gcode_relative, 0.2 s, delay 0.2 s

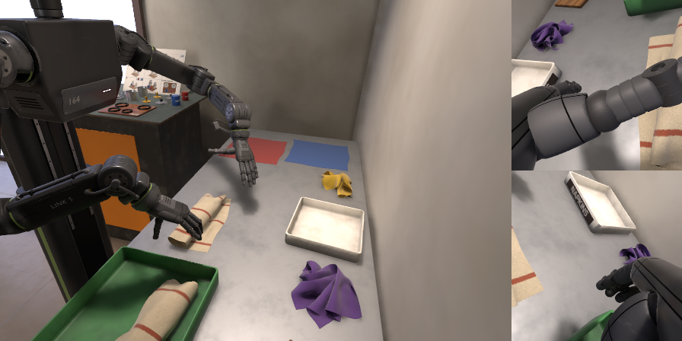R 447 -175 918, 0 0 -100, 90 44 0, 81, tips 12 -11 103, 18 88 105, 3 90 105, -10 91 102, -23 87 86. L 478 162 913, -26 0 -97, -69 70 19, 81, tips 100 4 36, 22 -119 83, 4 -129 85, -14 -120 84, -32 -102 74. Base. Camera 755 -643 1383, -22 85 -48, 97 26 3

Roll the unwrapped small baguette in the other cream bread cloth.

T1 G91 G1 X2.0 Y-11.4 Z2.5 A0.3 B-0.3 C2.1 S80.6
T2 M100 (thumb) 0.5 -2.6 -4.1
T2 M100 (little) 0.0 0.0 -1.4
